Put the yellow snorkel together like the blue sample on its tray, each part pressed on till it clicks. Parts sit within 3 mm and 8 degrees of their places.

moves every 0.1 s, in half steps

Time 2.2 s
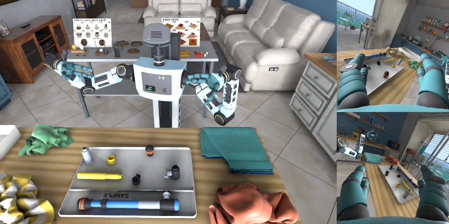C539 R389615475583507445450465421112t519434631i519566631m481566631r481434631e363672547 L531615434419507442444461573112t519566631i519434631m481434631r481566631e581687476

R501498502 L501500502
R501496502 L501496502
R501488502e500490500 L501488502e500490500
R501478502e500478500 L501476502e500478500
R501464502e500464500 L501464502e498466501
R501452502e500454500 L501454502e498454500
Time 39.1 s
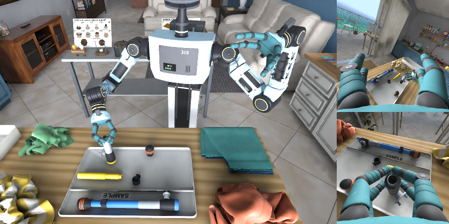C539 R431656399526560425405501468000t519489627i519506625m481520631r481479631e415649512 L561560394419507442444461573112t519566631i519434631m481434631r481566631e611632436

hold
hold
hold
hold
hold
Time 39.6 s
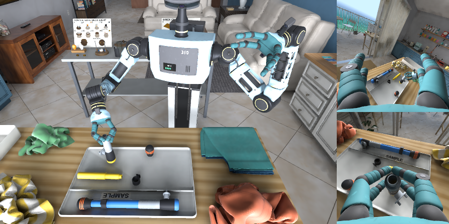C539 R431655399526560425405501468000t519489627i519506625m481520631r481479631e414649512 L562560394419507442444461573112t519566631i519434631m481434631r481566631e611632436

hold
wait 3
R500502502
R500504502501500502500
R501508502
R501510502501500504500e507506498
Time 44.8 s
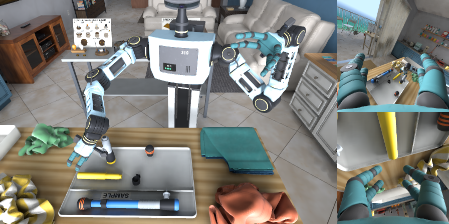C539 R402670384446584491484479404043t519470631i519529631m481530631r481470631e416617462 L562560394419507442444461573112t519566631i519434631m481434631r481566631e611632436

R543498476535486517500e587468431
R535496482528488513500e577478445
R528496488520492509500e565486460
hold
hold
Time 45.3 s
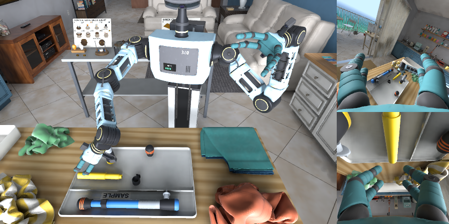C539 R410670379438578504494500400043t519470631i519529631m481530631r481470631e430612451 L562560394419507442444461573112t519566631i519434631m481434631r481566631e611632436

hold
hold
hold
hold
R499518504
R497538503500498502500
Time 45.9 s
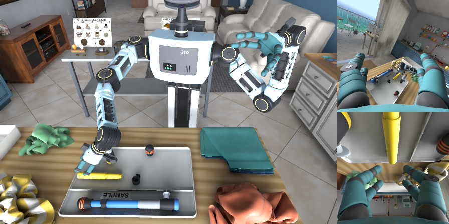C539 R410670379438578504494500400043t519470631i519529631m481530631r481470631e431612451 L562560394419507442444461573112t519566631i519434631m481434631r481566631e611632436

R493562504
R491572504
R491564504498500500500
R495546503
R497526503
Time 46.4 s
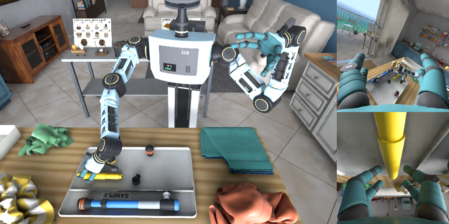C539 R409683379437578504494500400043t519470631i519529631m481530631r481470631e437617450 L562560394419507442444461573112t519566631i519434631m481434631r481566631e611632436

hold
hold
Rt500505500i500494500m500495500r500505500
hold
Rt500505500m500495500
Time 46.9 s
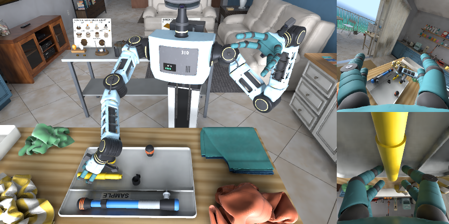C539 R408685379437578503494500400035t519474631i519525631m481526631r481474631e438618450 L562560394419507442444461573112t519566631i519434631m481434631r481566631e611632436

Rt500505500i500494500m500495500r500505500
Rt500505500i500494500m500495500r500505500
Rt500505500i500494500m500495500r500505500
Rt500505500i500494500m500495500r500505500
Rt500500499i500499500m500495500r500505500
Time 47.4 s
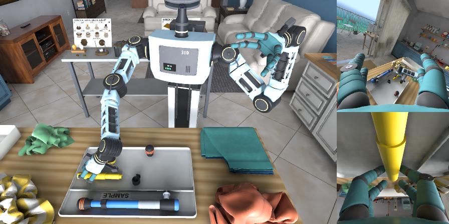C539 R408685379437578503494500400025t519479632i519520632m481519631r481480631e438618450 L562560394419507442444461573112t519566631i519434631m481434631r481566631e611632436

Rm500495500r500505500
Rm500495500r500505500
Ri500499499m500495500r500505500
Rt500499500m500495500r500505500
Rm500495500r500505500
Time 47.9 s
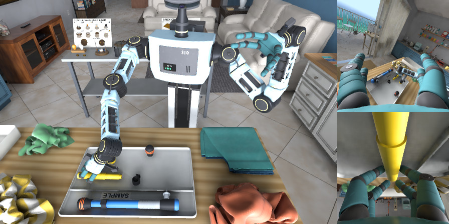C539 R408685379437578503494500400027t519477630i519520631m481513631r481487631e438618450 L562560394419507442444461573112t519566631i519434631m481434631r481566631e611632436

Rm500495500r500505500
Rt500499501m500495500r500505500
Rm500495500r500505500
Rm500495500r500505500
Rt500503500i500495499m500496499r500503499
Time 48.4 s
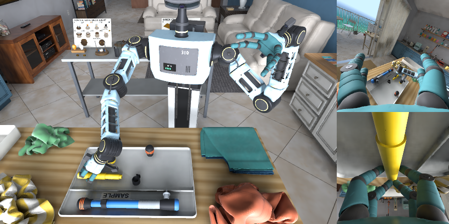C539 R408685379437578503494500400028t519476631i519520631m481507631r481493631e438618450 L562560394419507442444461573112t519566631i519434631m481434631r481566631e611632436

Rt500507498i500490497m500492496r500508496
Rt500508497i500488496m500490495r500510495
Rt500508498i500488496m500489495r500511495
Rt500508498i500486496m500488495r500512495
Rt500509498i500485495m500487494r500513494
Rt500510497i500484494m500486493r500514493
Ri500483493m500485492r500515492
Rt500511496i500481492m500484491r500517491
Rt500512496i500480492m500483491r500518491
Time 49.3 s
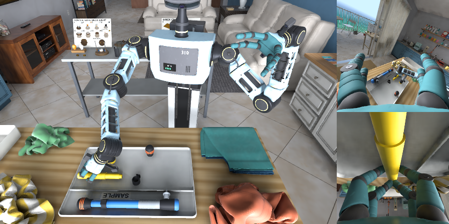C539 R408685379437578503494500400023t519479631i519518631m481505631r481494631e438618450 L562560394419507442444461573112t519566631i519434631m481434631r481566631e611632436

R499498506t500513496i500479491m500482490r500519490
Ri500478491m500481489r500520489
Rt500514495i500477490m500480488r500521488
Ri500476489
Rt500515495m500479488
Ri500475489m500479487r500522487
Ri500475488
R499494504t500516494i500474487m500478486r500523486
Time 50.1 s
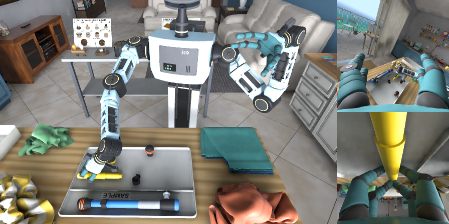C539 R408685379437578503494500400022t519479630i519517631m481504630r481494631e437618451 L562560394419507442444461573112t519566631i519434631m481434631r481566631e611632436

R499486504
R497474505497500497500m500477486r500524486
R494460509491502496500
R489448512483506492500
R481442518475510486500
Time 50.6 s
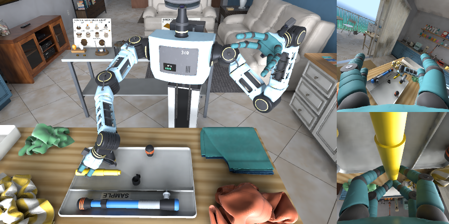C539 R408678380439579499493494400022t519479630i519517631m481504630r481494631e429616453 L562560394419507442444461573112t519566631i519434631m481434631r481566631e611632436

R478442521468512480500
R473442524465514477500
R473444526463516474500
R471444526463516474500
R473446524464518472500
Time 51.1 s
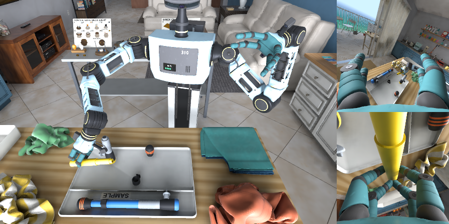C539 R403667384451586485481473406022t519479630i519517631m481504630r481494631e410611466 L562560394419507442444461573112t519566631i519434631m481434631r481566631e611632436

R475448525464518471500
R484450525464518469500
R494452525467518467500
R510456527467518465500
R524462529469518466500
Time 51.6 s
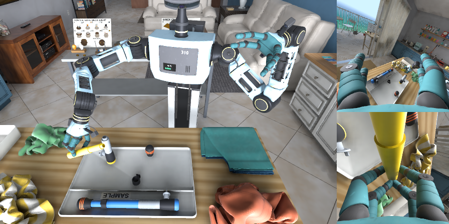C539 R401656389469589466460456420022t519479630i519517631m481504630r481494631e399609480 L562560394419507442444461573112t519566631i519434631m481434631r481566631e611632436

R534466529470518464500
R540468528472518462500
R542468529475516461500
R544468529475516461500
R542468529477516459500
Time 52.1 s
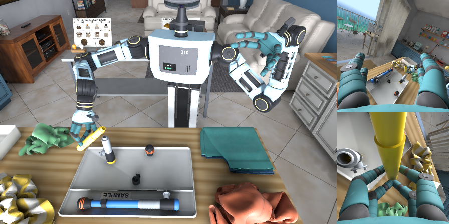C539 R410650394488586451438455436022t519479630i519517631m481504630r481494631e393608493 L562560394419507442444461573112t519566631i519434631m481434631r481566631e611632436

R544470529478516457500
R542468529479516458500
R544470529480514456500
R545468528482514454500
R545470528482514454500
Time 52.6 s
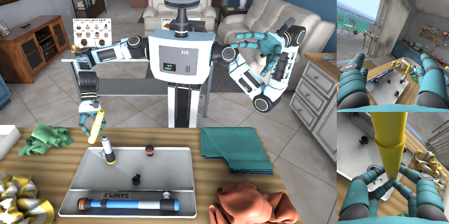C539 R420643400507579439420469449022t519479630i519517631m481504630r481494631e390606504 L562560394419507442444461573112t519566631i519434631m481434631r481566631e611632436

R543470527485512453500
R539474526485512453500
R534482523487510453500
R524490518488510458500
R518498513492506465500
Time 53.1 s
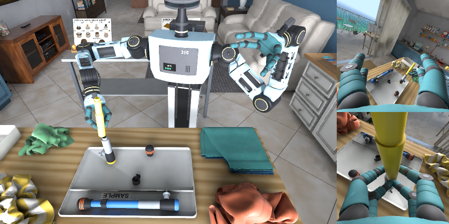C539 R427639404524568431410490458022t519479630i519517631m481504630r481494631e390603515 L562560394419507442444461573112t519566631i519434631m481434631r481566631e611632436

R509504506494504474500
R503506503
R500504502498502493500
Ri500473487
hold
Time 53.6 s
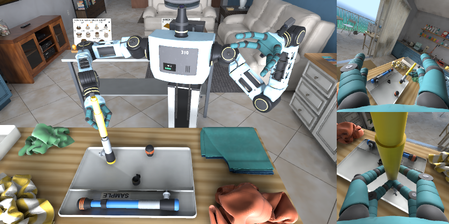C539 R428639404530563429408499460022t519479630i519517631m481504630r481494631e390602517 L561560394419507442444461573112t519566631i519434631m481434631r481566631e611632436

hold
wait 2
R504498501
hold
hold
R501500502
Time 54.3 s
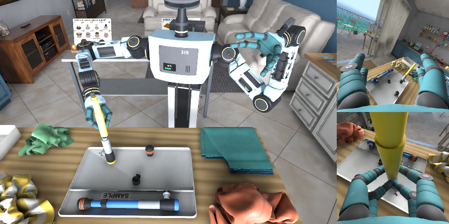C539 R428639404530563429408499460022t519479630i519517631m481504630r481494631e390602517 L561560394419507442444461573112t519566631i519434631m481434631r481566631e611632436

hold
hold
R500502502502500499500
R498506501
R498512500
R498516500502500500500
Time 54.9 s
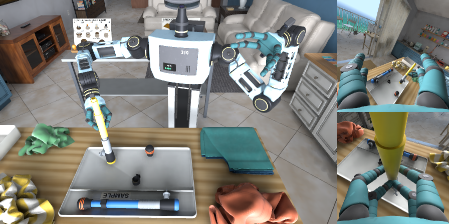C539 R428641404531564429408500460022t519479630i519517631m481504630r481494631e390602517 L562560394419507442444461573112t519566631i519434631m481434631r481566631e611632436

R500518502
R500518502
R501520502
R501526502
R500526502
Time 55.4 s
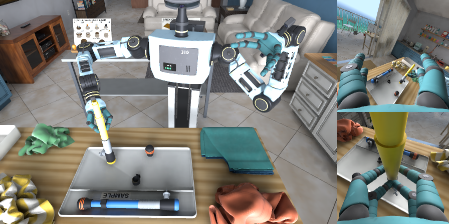C539 R428644404531564429408500460022t519479630i519517631m481504630r481494631e390603516 L562560395419507442444461573112t519566631i519434631m481434631r481566631e611632436

R500526502
R498522500
hold
Ri500474488
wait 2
R500510500
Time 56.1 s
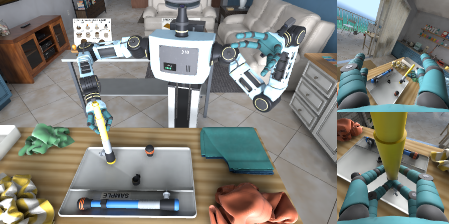C539 R428646404531563429408500460022t519480630i519517631m481504630r481494631e390604516 L562560395419507442444461573112t519566631i519434631m481434631r481566631e611632436

R500504502
R500496502
R500490500
R500486500
R500484502
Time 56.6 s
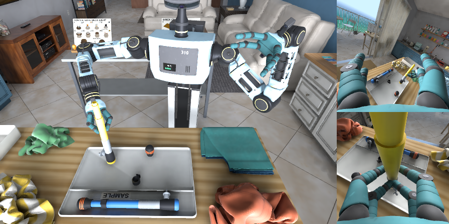C539 R428645404531565430408500460022t519480630i519518631m481504630r481494631e390603516 L561560394419507442444461573112t519566631i519434631m481434631r481566631e611632436

R501484502
hold
hold
hold
hold
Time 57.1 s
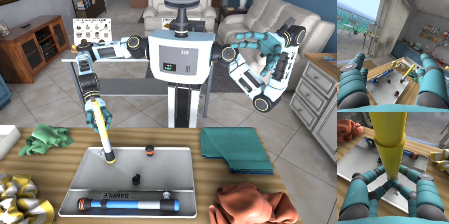C539 R428643404530565430408500460022t519480630i519518631m481504630r481494631e390603516 L561560394419507442444461573112t519566631i519434631m481434631r481566631e611632436

hold
hold
hold
hold
hold
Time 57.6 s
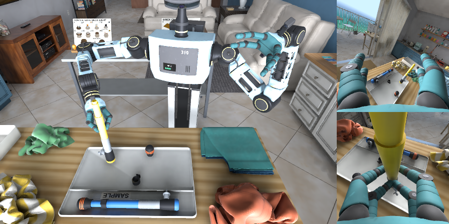C539 R428643404530565430408500460022t519480630i519518631m481504630r481494631e390603516 L561560394419507442444461573112t519566631i519434631m481434631r481566631e611632436

R500502502
R501506502
R501510502
R501512502t500512496i499480492m500482490r500518490
Rt500504499i500493498m500494497r500506497
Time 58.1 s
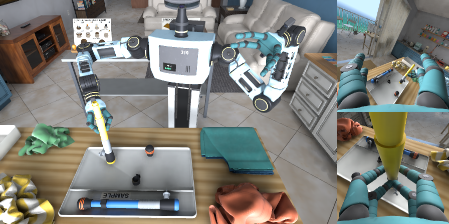C539 R428645404530565430408500460022t519479630i519518631m481505630r481494631e390603516 L561560394419507442444461573112t519566631i519434631m481434631r481566631e611632436

Rt500499500i500501500m500501500r500499500
Rt500497500i500503500m500503500r500497500
Rt500495500i500505500m500505500r500495500
R500500502t500486500i500513499m500522500r500479500
Rt500489500i500511499
Rt500495501i500506500m500518500r500483500
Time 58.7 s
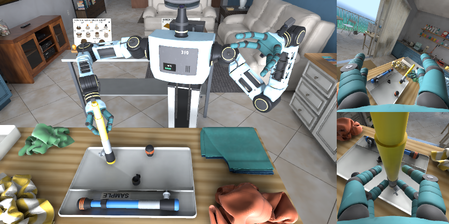C539 R428645404530564430408500460040t519470630i519526631m481516631r481483631e390603516 L561560394419507442444461573112t519566631i519434631m481434631r481566631e611632436

Rt500503501
hold
Rt500503500
hold
hold
R498498510t500495500i500505500m500505500r500495500
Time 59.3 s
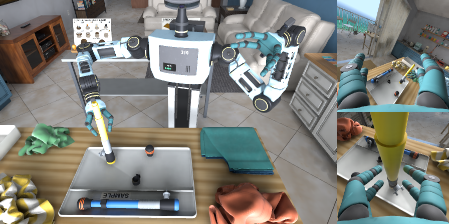C539 R428645404530564430408500460043t519471631i519530631m481529631r481471631e390603516 L561560394419507442444461573112t519566631i519434631m481434631r481566631e611632436

R496500517
R489500534
R488502550
R498506559
R520514561t500501500i500499500m500499500r500501500
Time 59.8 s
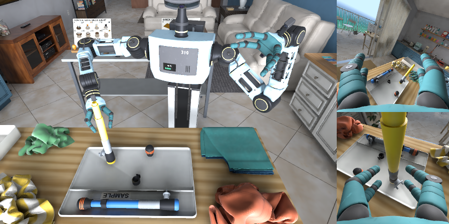C539 R426646411530564430408500461052t519466631i519534631m481534631r481466631e390598523 L561560394419507442444461573112t519566631i519434631m481434631r481566631e611632436

R553526552502502499500t500504499i500493499m500493499r500507499
R585536541t500501500i500499500m500499500r500501500
R605542532500502500500t500504499i500494499m500494499r500506499
R614544524500502500500t500499500i500502500m500502500r500498500
R604542505498504500500
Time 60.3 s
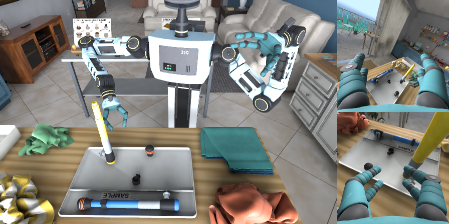C539 R442653420529565430408500462045t519469630i519530631m481529630r481470630e390599524 L562560394419507442444461573112t519566631i519434631m481434631r481566631e611632436

R589538481
R565536444498504500500
R546534414498504500500
R531532392498504500500
R523530382498504500500e536566396
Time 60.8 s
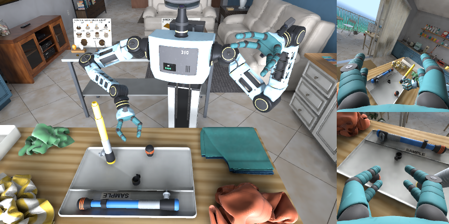C539 R456661408528564428407501464049t519467631i519532631m481532631r481468631e393618506 L561560394419507442444461573112t519566631i519434631m481434631r481566631e611632436

R518530379498504500500
R518530379498504500500
R516528386
R513524398498504501500
R508516424
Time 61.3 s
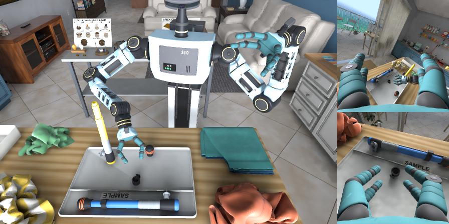C539 R461668383527564428406501466049t519467631i519533631m481532631r481468631e403627486 L562560394419507442444461573112t519566631i519434631m481434631r481566631e611632436

R504510450
R500502475
R499500489
hold
hold
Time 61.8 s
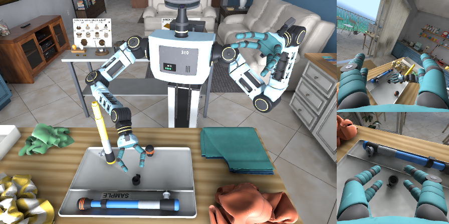C539 R461669376525563427406500467049t519467631i519533631m481532631r481468631e407629481 L562560394419507442444461573112t519566631i519434631m481434631r481566631e611632436

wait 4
R497498503
hold
hold
hold
R499516496
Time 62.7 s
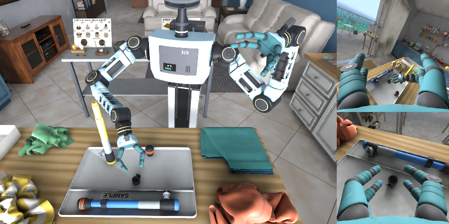C539 R461669376525563427405500467049t519467631i519533631m481532631r481468631e406629481 L562560394419507442444461573112t519566631i519434631m481434631r481566631e611632436

R503536488498502500500
R505562481
R508574475
R508568477
R506552483
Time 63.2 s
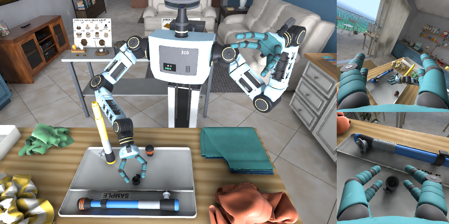C539 R462682371525563426405500468049t519467631i519533631m481532631r481468631e412633478 L562560394419507442444461573112t519566631i519434631m481434631r481566631e611632436

R504528493
R500512498
hold
Rt500506500i500494500m500494500r500506500
Rt500512500i500488500m500488500r500512500
